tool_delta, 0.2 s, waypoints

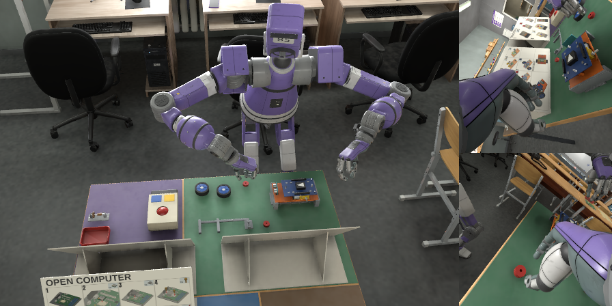R 57 1303 1181, 0 100 0, 100 0 9, 21, tips 14 22 124, 15 72 125, 6 44 74, -10 40 66. L 433 1211 1100, 5 87 -48, 87 19 44, 23, tips 15 -28 124, 24 -66 126, 6 -66 125, -10 -40 66. Base. Camera 1363, -1 70 71, 100 1 0

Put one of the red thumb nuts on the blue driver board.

R504500519500500500501t500500500i500500500m500500500r500500499 L500500500500500500501t500500500i500500500m499501500r500500499 B500500500
